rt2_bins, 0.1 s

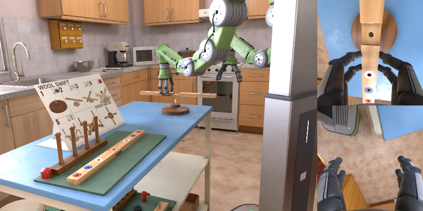R 455 -265 978, 1 3 -100, 97 23 2, 126, tips 18 -74 147, 18 74 147, -18 74 147, -18 -74 147. L 615 112 919, 3 -8 -100, -51 86 -9, 33, tips 18 24 145, 18 -25 145, -18 -25 145, -18 24 145. Base. Camera -664 1077 1209, 80 -56 -22, -58 -81 -3

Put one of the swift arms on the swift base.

0 128 128 128 128 128 128 0 128 128 128 128 128 128 128 128 128 128 128 128 128 128 127 128 128 128 218 128 128 128 128 128 128 128 128 128 128 128 128 128 128 128
